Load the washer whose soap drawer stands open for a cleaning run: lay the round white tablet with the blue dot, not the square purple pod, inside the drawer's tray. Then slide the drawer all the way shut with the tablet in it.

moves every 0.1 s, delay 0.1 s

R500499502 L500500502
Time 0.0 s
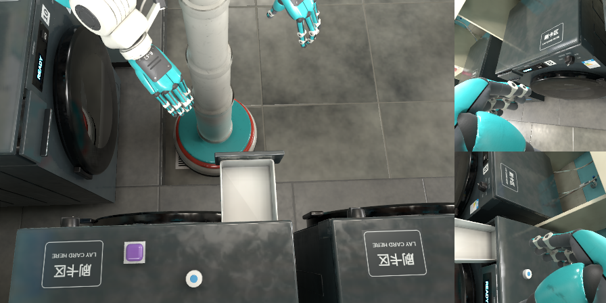C574 R476631313500600500574500432064t510492581i514569582m503570583r492570580l481569568e421581354 L523633341500600500426500568063t510508581i514431582m503430583r492430580l481431568e518601407

R500499493500503500500 L506505504
R501499480499508500500 L515513508
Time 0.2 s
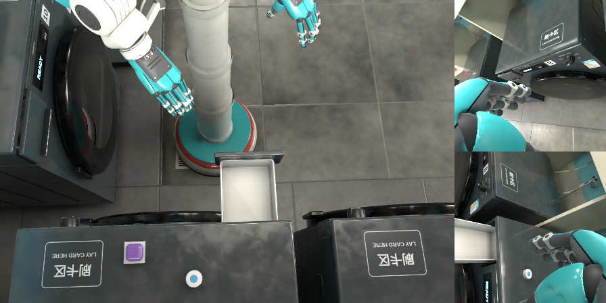C574 R476631312500600500573500432064t510492581i514569582m503570583r492570580l481569568e421581354 L523633342500600500426500568063t510508581i514431582m503430583r492430580l481431568e518601407

R503499468499512500500 L522521510
R503499460499515500500 L527525512
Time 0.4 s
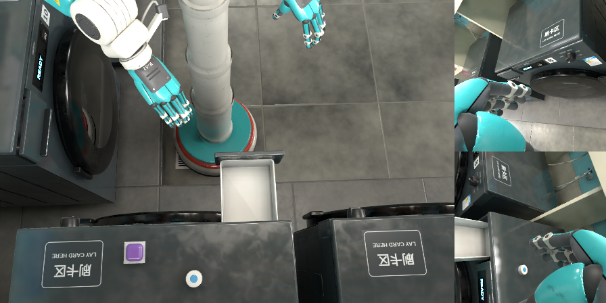C574 R476631306500600500568500427064t510492581i514569582m503570583r492570580l481569568e423583352 L527637343500600500426500568063t510508581i514431582m503430583r492430580l481431568e519601409

R503499456499517499500 L529526513
R503499455499517499500 L528527513
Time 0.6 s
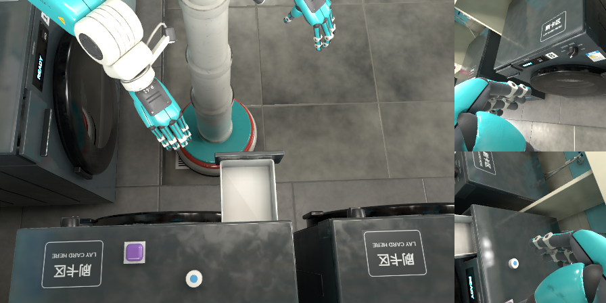C574 R477631297500600499559499419064t510492581i514569582m503570583r492570580l481569568e426585348 L533642345500600500426500568063t510508581i514431582m503430583r492430580l481431568e522601411

R502499456499516500500 L528526512
R502499456499516500500 L527525512
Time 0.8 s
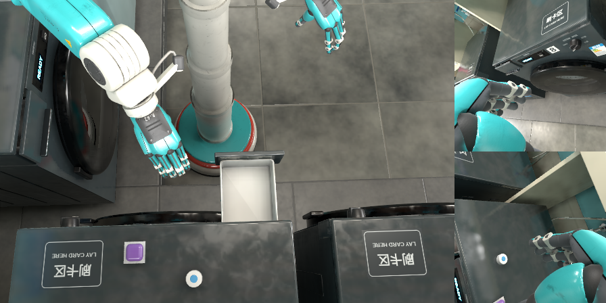C574 R478631287501600499548499413064t510492581i514569582m503570583r492570580l481569568e431588343 L539648348500600500426500568063t510508581i514431582m503430583r492430580l481431568e525600413

R502499456499517500500 L523522512
R502499456498517500500 L518517510
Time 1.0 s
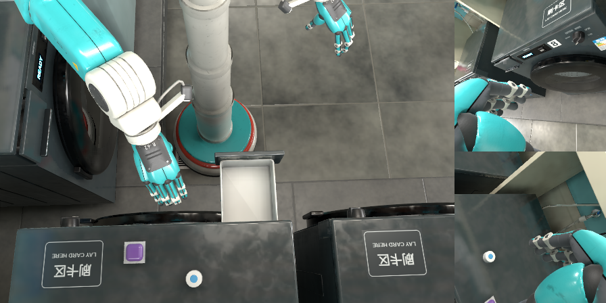C574 R478631277500600499537499407064t510492581i514569582m503570583r492570580l481569568e437589338 L545654350500600500426500568063t510508581i514431582m503430583r492430580l481431568e527600413

R502499457498517500500 L512511507
R502499457499516499500
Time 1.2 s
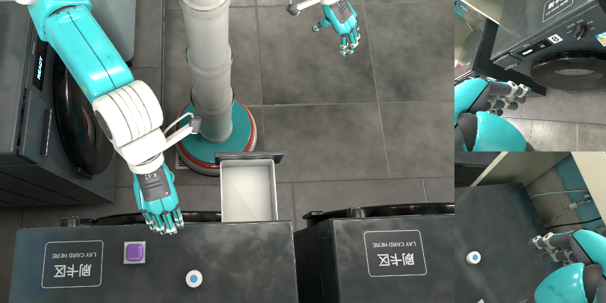C574 R479631264500600498522498403064t510492581i514569582m503570583r492570580l481569568e448589329 L549658351500600500426500568063t510508581i514431582m503430583r492430580l481431568e529599412

R502499462499514500500
R502498470498512500500
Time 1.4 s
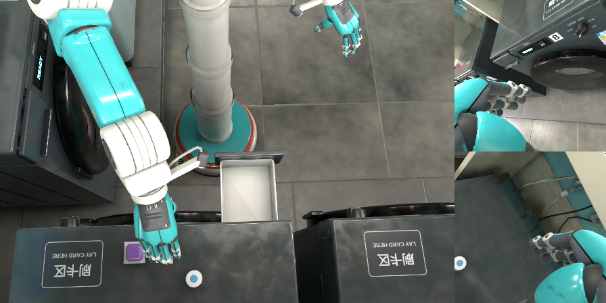C574 R479631255501600498511497401064t510492581i514569582m503570583r492570580l481569568e456586323 L549658351500600500426500568063t510508581i514431582m503430583r492430580l481431568e529599412

R501498482499507500500
R500498495499503500500
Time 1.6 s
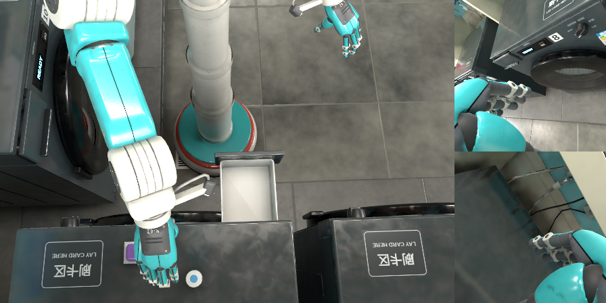C574 R480631251501600497506497400064t510492581i514569582m503570583r492570580l481569568e459584321 L549658351500600500426500568063t510508581i514431582m503430583r492430580l481431568e529599412

hold
hold
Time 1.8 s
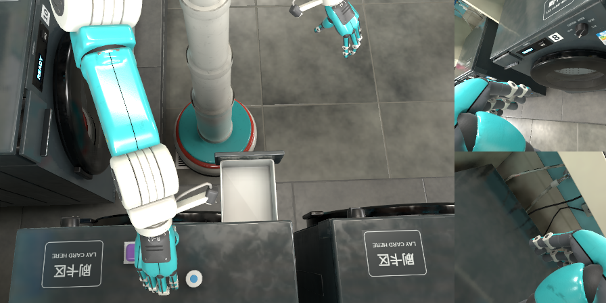C574 R480631250500600496504496400064t510492581i514569582m503570583r492570580l481569568e462582319 L549658351500600500426500568063t510508581i514431582m503430583r492430580l481431568e529599413

hold
hold
